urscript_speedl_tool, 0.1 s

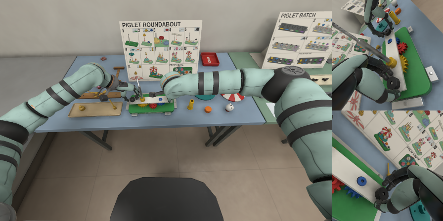R 17 462 381, 0 100 0, 7 0 100, 31, tips 13 18 104, 20 61 105, 5 60 106. L -172 464 373, -1 100 0, -90 -1 -44, 30, tips 13 -18 104, 20 -61 105, 5 -61 105. Base. Head 1 46. Camera 518, 0 84 54, 100 0 0

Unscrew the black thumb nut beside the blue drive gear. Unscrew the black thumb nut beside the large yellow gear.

speedl(in_tool([0.000, 0.000, 0.000, 0.00, 0.00, 0.00]), a=5) # right
rq_move(190) # right
set_thumb([0.000, 0.000, 0.000]) # right
set_index([0.000, 0.000, 0.000]) # right
set_middle([0.000, 0.000, 0.000]) # right
speedl(in_tool([0.000, 0.000, 0.000, 0.00, 0.00, 0.00]), a=5) # left
rq_move(187) # left
set_thumb([0.000, 0.000, 0.000]) # left
set_index([0.000, 0.000, 0.000]) # left
set_middle([0.000, 0.000, 0.000]) # left
set_base([0.000, 0.000, 0.00])
set_head([0.00, 0.00])
